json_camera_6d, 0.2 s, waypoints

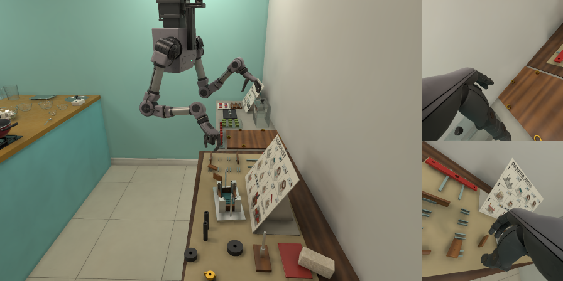R 0 36 1415, -12 95 29, 86 25 -46, 45, tips 15 17 124, 23 77 126, 5 77 125, -11 40 66, -27 37 59. L 289 -363 1889, 0 91 41, -95 -13 27, 96, tips 15 12 123, 26 -105 124, 5 -106 125, -16 -106 122, -40 -102 103. Base. Camera 788, 0 -91 -41
{"right": {"position": [0.000, 0.036, 1.415], "rotation": [0.504, -0.191, 0.842, 0.855, 0.246, -0.456], "gripper": 0.045, "thumb": [0.015, 0.017, 0.124], "index": [0.023, 0.077, 0.126], "middle": [0.005, 0.077, 0.125], "ring": [-0.011, 0.040, 0.066], "little": [-0.027, 0.037, 0.059]}, "left": {"position": [0.289, -0.363, 1.889], "rotation": [-0.302, 0.394, -0.868, -0.953, -0.128, 0.273], "gripper": 0.096, "thumb": [0.015, 0.012, 0.123], "index": [0.026, -0.105, 0.124], "middle": [0.005, -0.106, 0.125], "ring": [-0.016, -0.106, 0.122], "little": [-0.040, -0.102, 0.103]}, "base": [0.000, 0.000, 0.000]}

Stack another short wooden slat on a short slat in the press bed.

{"right": {"position": [0.000, 0.048, 1.426], "rotation": [0.272, -0.310, 0.911, 0.960, 0.154, -0.234], "gripper": 0.046, "thumb": [0.015, 0.016, 0.124], "index": [0.023, 0.077, 0.126], "middle": [0.005, 0.077, 0.125], "ring": [-0.012, 0.040, 0.065], "little": [-0.027, 0.037, 0.059]}, "left": {"position": [0.289, -0.362, 1.889], "rotation": [-0.301, 0.394, -0.868, -0.953, -0.127, 0.273], "gripper": 0.096, "thumb": [0.015, 0.012, 0.123], "index": [0.026, -0.105, 0.124], "middle": [0.005, -0.106, 0.125], "ring": [-0.016, -0.106, 0.122], "little": [-0.040, -0.102, 0.103]}, "base": [0.000, 0.000, 0.000]}
